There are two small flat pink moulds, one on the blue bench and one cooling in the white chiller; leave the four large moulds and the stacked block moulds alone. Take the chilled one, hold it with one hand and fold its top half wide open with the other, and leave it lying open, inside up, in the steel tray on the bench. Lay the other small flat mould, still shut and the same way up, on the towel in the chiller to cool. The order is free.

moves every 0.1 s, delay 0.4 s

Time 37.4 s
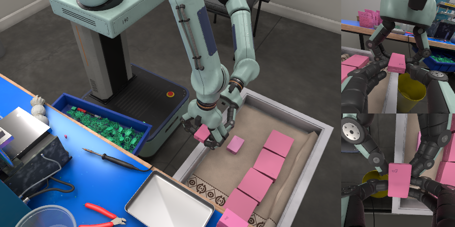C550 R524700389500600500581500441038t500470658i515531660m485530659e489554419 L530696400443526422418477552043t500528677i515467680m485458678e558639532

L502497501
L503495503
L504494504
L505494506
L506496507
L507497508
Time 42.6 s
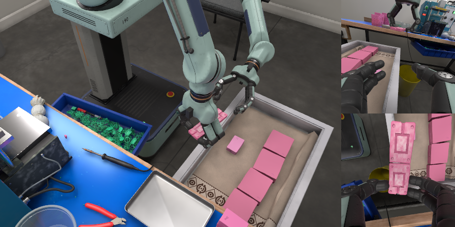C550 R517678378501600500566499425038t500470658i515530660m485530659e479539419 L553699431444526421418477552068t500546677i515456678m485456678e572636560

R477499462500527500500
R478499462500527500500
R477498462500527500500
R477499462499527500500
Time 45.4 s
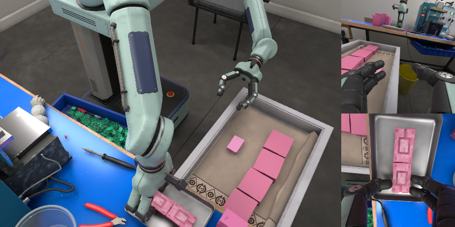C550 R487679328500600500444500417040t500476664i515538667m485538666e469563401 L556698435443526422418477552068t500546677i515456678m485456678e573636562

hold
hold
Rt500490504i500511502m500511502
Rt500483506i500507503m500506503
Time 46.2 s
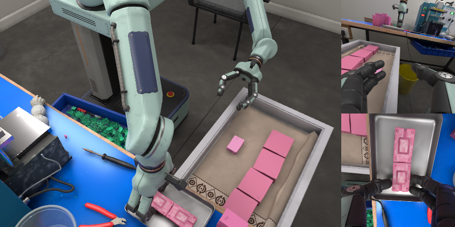C550 R487679328500600500444500417047t500472667i515541671m485541670e469563401 L556698435443526422418477552068t500546677i515456678m485456678e573636562

Rt500503502i500499503m500500503
Rt500496504i500499503m500502503
Rt500492504i500498503m500503503
Rt500493502m500504502
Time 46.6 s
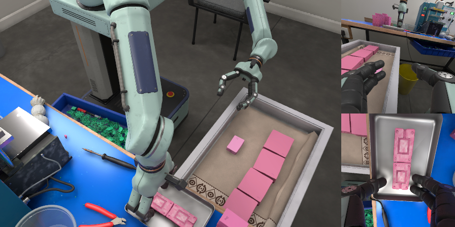C550 R487679328500600500444500417059t500461672i515543674m485541674e469563401 L556698435443526422418477552068t500546677i515456678m485456678e573636562

Rt500491502i500502502m500504501
Rt500490502i500506502m500504501
Rt500492501i500509501m500504500
R500500501t500498500i500504500m500501500
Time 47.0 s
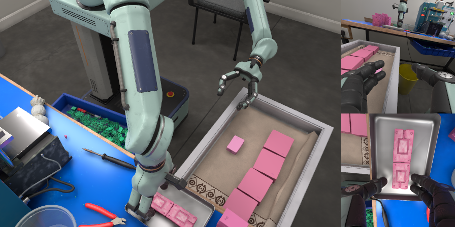C550 R487678327500600499444499417060t500460676i515541678m485543677e469563401 L556698435443526422418477552068t500546677i515456678m485456678e573636562

R499494501t500504499i500498500m500498500
R499482501i500496499
R499469501t500500499i500501500m500501500
R497460502t500493500i500508500m500506500
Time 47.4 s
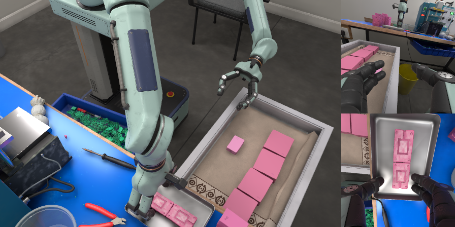C550 R487678327500600499444499417071t500452677i515544679m485547678e469562402 L556698435443526422418477552068t500546677i515456678m485456678e573636562

R493456505t500491500i500509500
R489455507i500507500m500505500
R488458509
R490467507
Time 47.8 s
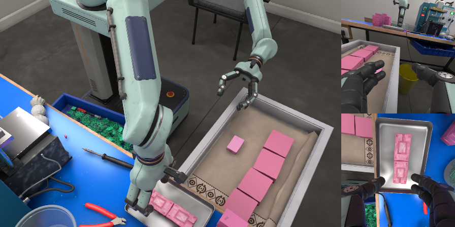C550 R487669328500600499444499417068t500454676i515543678m485547678e468557403 L556698435443525422418477552068t500546677i515456678m485456678e573636562

R492476505t500499500i500502500
R495486503
R498494502
hold
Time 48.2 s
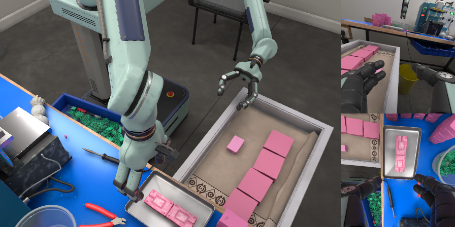C550 R482651331500600499444499417083t500447677i515551678m485552678e465543408 L556698435443525422418477552068t500546677i515456678m485456678e573636562

hold
hold
hold
hold
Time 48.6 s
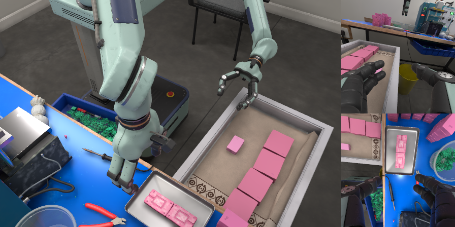C550 R481646332500600500444500417084t500446677i515553678m485552678e463538410 L556698435443526422418477552068t500546677i515456678m485456678e573636562

hold
hold
hold
hold
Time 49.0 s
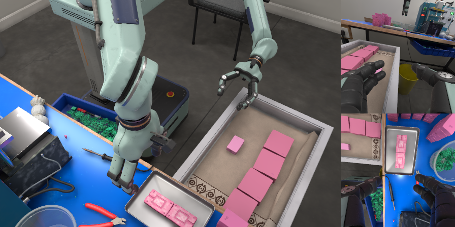C550 R481646332500600500444500417084t500446677i515553678m485552678e463538410 L556698435443526422418477552068t500546677i515456678m485456678e573636562

hold
hold
hold
hold
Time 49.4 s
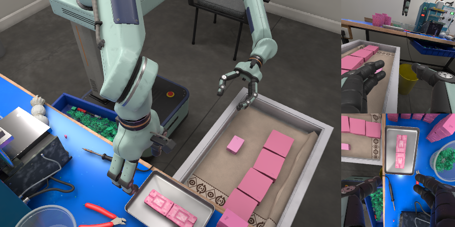C550 R481647332500600500444500417084t500446677i515553678m485552678e463538410 L556698435443526422418477552068t500546677i515456678m485456678e573636562

done
